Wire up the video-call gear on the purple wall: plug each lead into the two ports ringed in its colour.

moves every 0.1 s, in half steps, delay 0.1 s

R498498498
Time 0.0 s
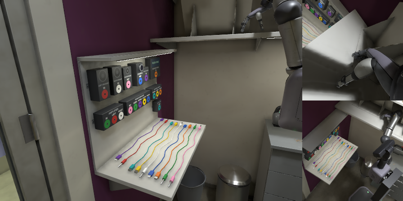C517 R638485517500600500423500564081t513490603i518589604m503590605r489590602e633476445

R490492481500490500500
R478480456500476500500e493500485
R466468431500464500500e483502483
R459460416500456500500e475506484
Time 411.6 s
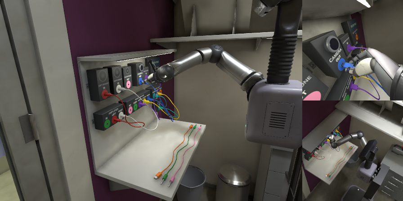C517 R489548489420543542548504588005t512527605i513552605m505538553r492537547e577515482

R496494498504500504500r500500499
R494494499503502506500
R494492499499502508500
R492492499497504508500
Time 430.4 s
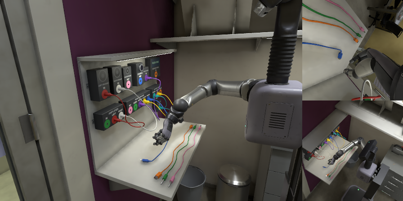C517 R499609440422558522502538407014t513521605i513558606m505536563r491534555e585563501

R495540461455526512500
R491542467457524510500
R484544477461522511500
R483540485469518509500
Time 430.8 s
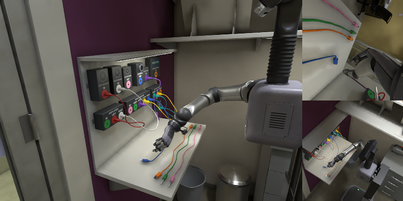C517 R499615435421559519488515402015t513520605i513558606m505536563r491534555e588574499

hold
R494514496490506503500
R498504498
hold
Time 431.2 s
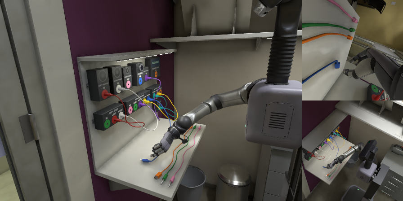C517 R496620433420558517480501402015t513520605i513558606m505536563r491534555e590583497

hold
hold
R487506493517500493500t500501500i500499500
R475512490531502489500
R467518485539502485500
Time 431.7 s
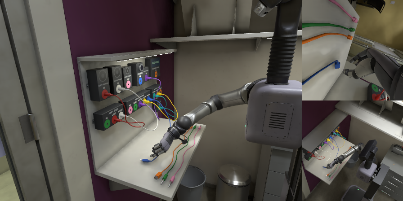C517 R496620433421558517479501402015t513520605i513558606m505536563r491534555e589583496

R467520487539502485500
R471522491533502489500
R476524496525502490500
R482526500517502493500
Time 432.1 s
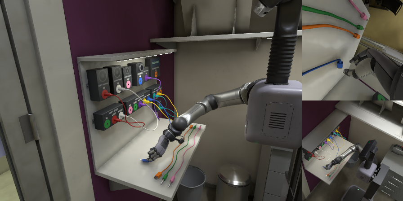C517 R491624432425559530479522405013t513521605i513558606m505536563r491534555e580581492

R488528505
R491530507
R493528507
R495520508
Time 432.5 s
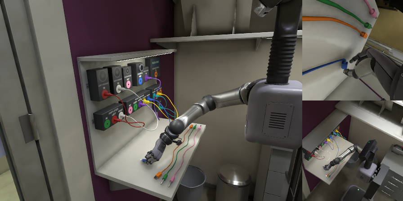C517 R489628432427559534479529407013t513521605i513558606m505536563r491534555e576581489

R498512504
hold
hold
hold
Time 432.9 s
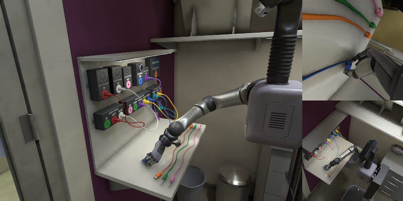C517 R488630433427559534479529407013t513521605i513557606m505536563r491534555e577582489

Rt500505500i500495500
Rt500506500
Rt500506500i501494500
Rt500506500i501494500
Rt500505500i501494500
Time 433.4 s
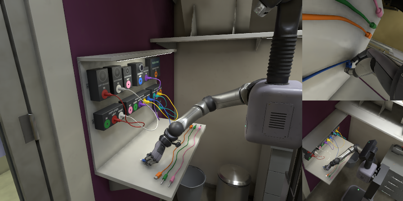C517 R488631433427559534479529407006t513526605i513553606m505536563r491534555e577582489

Rt500506500i501494500
Rt500503499i500497499
Rt500507497i501493497m500500499
Rt501512495i502489495m500500497r500500497
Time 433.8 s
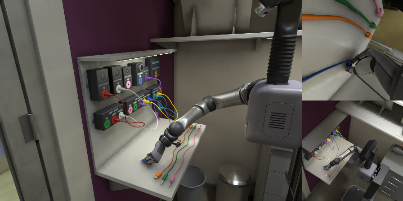C517 R488631434427559535479529407001t513529606i513549606m505536563r491534555e577582489

Rt501510497i502491497
Rt501506498i501495498m500500497
R500488498t500506498m500500497r500500498
R500478498r500500498
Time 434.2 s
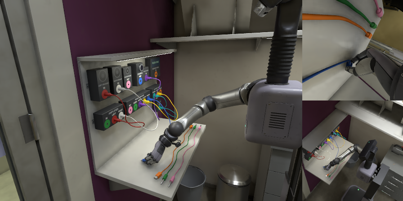C517 R488631434427559535479529407000t513530604i514548605m505536559r491534552e577582489

R500460498m500500497r500500498
R500452498
R500458498
hold
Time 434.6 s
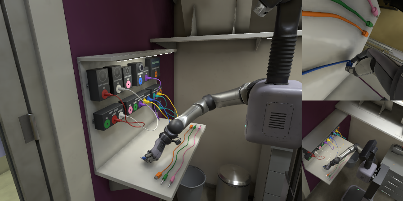C517 R488626434427559535479529407000t513530604i514549605m505537556r491534550e576580490

hold
hold
hold
hold
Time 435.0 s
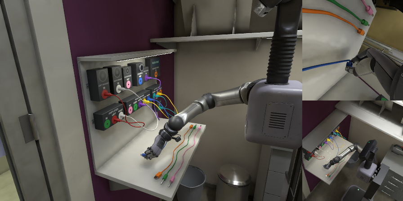C517 R488623434427559535479529407000t513530604i514549605m505536556r491534550e576578491

hold
R502480520504498498500t501507498i501493498m500501499r500501499e507488511
R504464545510494497500
R504450577521490492500r500501499
R504446599531486489500m500500499r500501499
R503434603539484485500
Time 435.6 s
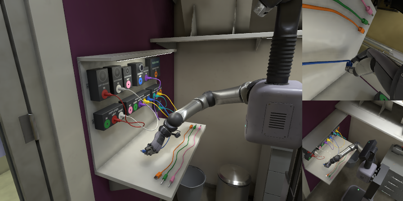C517 R488620439427558535482533407001t513530604i514549605m505537555r491535549e578575493

R504418597544482484500
R509396579546484482500
R515380563548488482500t501509497i501491497m500500499r500500499
R524366548548494480500t501511497i501490497
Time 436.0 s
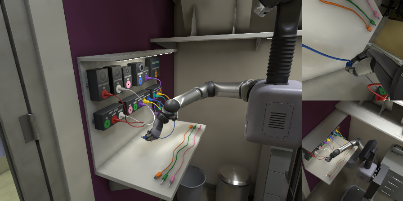C517 R489608454428556541493553416000t513530604i514548605m506537554r491536548e579562498

R531360541548500480500t501512496i502489496
R535356535548508480500t500513495i502487495m500500499e491414489
R537358535548514482500t501514495i503485494
R537366535547520486500t501515495
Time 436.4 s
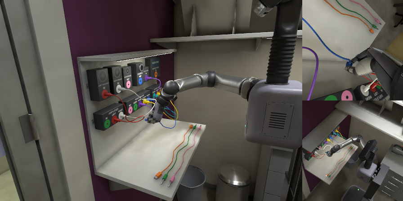C517 R493588462432551553501573431000t514531604i514548605m506537554r491536548e579548498

R537374537547526490500
R534382543547528494500i501484493r500501499
R528388547547528496500
R517396556546528498500t500511496i500488496
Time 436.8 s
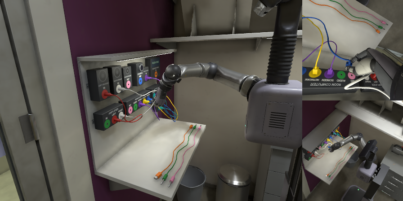C517 R499568469442540571500587451000t514531604i516548606m506537553r491536547e577536495

R505404561544526500500t499507498i500493498
R482424565540524501500r500499501
R467442559534520501500i501491497m500500501
R466466543524514500500
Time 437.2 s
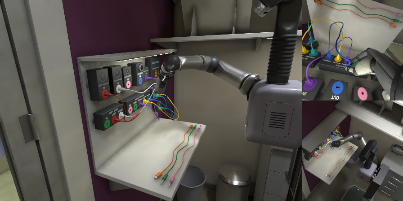C517 R500553479453521586495596473000t513530605i513549606m506537553r491537547e577527491

hold
hold
hold
hold
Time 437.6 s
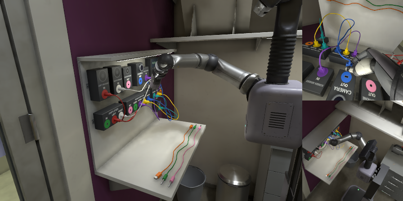C517 R496548484459512590493598483000t513530605i513548606m506537554r491536548e574526488

hold
R500498498
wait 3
R490496503504500494500
R479494508507500487500
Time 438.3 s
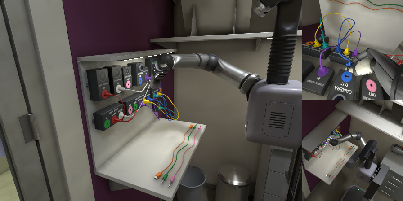C517 R496548485459512590493598484000t513530605i513548606m506537554r491536548e574526488

R471492514512500481500
R469492513512500481500
R477492510509500485500
hold
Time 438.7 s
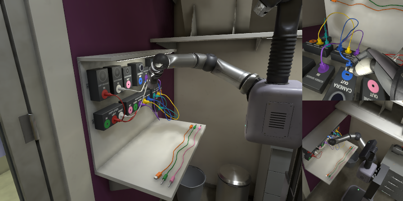C517 R492547487460511591502599489000t513530605i513548606m506537554r491536548e570525483

hold
hold
R500498498
hold
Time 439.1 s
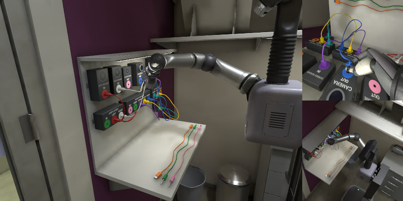C517 R491547488460511591505599490000t513530605i513548606m506537554r491536548e569525482

hold
R496498500
R492498501
R488498501
R488498501
R490498501
